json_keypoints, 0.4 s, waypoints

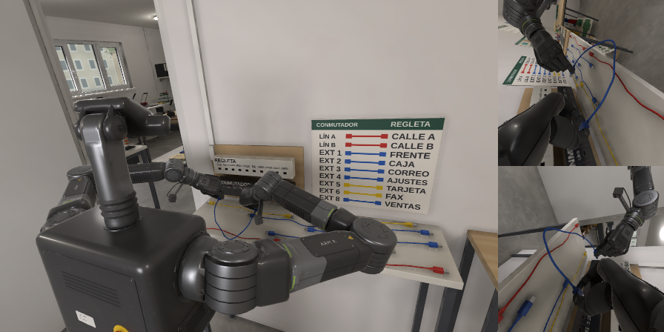R 499 -67 962, 64 -1 -77, 1 100 0, 2, tips 15 36 124, 15 60 126, 6 45 63, -10 43 56, -22 42 51. L 537 116 968, 63 1 -78, -2 100 0, 2, tips 16 -35 124, 16 -60 126, 6 -45 63, -10 -43 56, -22 -42 51. Base. Camera -258 -414 1456, 84 40 -36, 39 -92 -10
{"right": {"points": [421.8, -65.9, 1054.5, 498.7, -77.8, 962.5, 499.0, -56.0, 962.5], "thumb": [14.9, 35.7, 124.1], "index": [15.5, 60.0, 125.9], "middle": [6.4, 45.0, 62.9], "ring": [-10.4, 42.7, 55.8], "little": [-21.9, 41.9, 51.2]}, "left": {"points": [461.7, 114.7, 1061.2, 537.1, 126.8, 968.0, 537.4, 104.7, 968.0], "thumb": [15.9, -35.5, 124.1], "index": [15.7, -60.1, 125.9], "middle": [6.4, -44.9, 62.7], "ring": [-10.1, -42.6, 55.8], "little": [-22.0, -42.1, 51.0]}, "base": [0.0, 0.0, 0.000]}

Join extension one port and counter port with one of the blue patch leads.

{"right": {"points": [422.6, -65.4, 1053.4, 499.4, -75.3, 961.2, 499.5, -55.3, 961.3], "thumb": [15.9, 42.2, 122.0], "index": [16.5, 53.1, 123.9], "middle": [6.4, 45.0, 64.9], "ring": [-10.4, 42.7, 57.8], "little": [-21.2, 41.0, 51.9]}, "left": {"points": [528.6, 109.0, 1037.9, 601.6, 118.3, 942.5, 601.5, 98.0, 942.6], "thumb": [16.9, -49.4, 119.1], "index": [17.7, -47.1, 120.9], "middle": [6.3, -44.9, 63.3], "ring": [-10.2, -42.8, 55.5], "little": [-21.5, -41.6, 51.7]}, "base": [-0.1, -0.1, 0.000]}
